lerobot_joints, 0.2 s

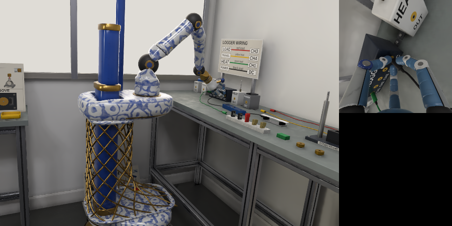R joints 16 39 31 123 37 -38 142, 625 55 895, 77 -5 -64, -64 4 -77, 13, tips 0 -19 147, 11 3 144, -13 2 144. Torso joints 525. Base. Camera -533 -1438 1190, 45 86 -23, 89 -44 7
{"j1.pos": 16.1, "j2.pos": 39.1, "j3.pos": 30.9, "j4.pos": 122.9, "j5.pos": 36.9, "j6.pos": -37.6, "j7.pos": 142.2, "grip.pos": 9, "thumb_x.pos": 0.0, "thumb_y.pos": -18.6, "thumb_z.pos": 146.5, "index_x.pos": 11.4, "index_y.pos": 3.0, "index_z.pos": 143.9, "middle_x.pos": -12.7, "middle_y.pos": 1.6, "middle_z.pos": 144.4, "t1.pos": 524.9, "forward.pos": 0.0, "left.pos": 0.0, "turn_left.pos": 0.0}

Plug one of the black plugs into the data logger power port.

{"j1.pos": 17.8, "j2.pos": 44.2, "j3.pos": 32.6, "j4.pos": 126.0, "j5.pos": 25.2, "j6.pos": -52.3, "j7.pos": 149.8, "grip.pos": 0, "thumb_x.pos": 0.0, "thumb_y.pos": -18.8, "thumb_z.pos": 146.6, "index_x.pos": -2.4, "index_y.pos": -0.5, "index_z.pos": 136.8, "middle_x.pos": 2.7, "middle_y.pos": 0.7, "middle_z.pos": 137.3, "t1.pos": 524.9, "forward.pos": 0.1, "left.pos": 0.0, "turn_left.pos": 0.0}
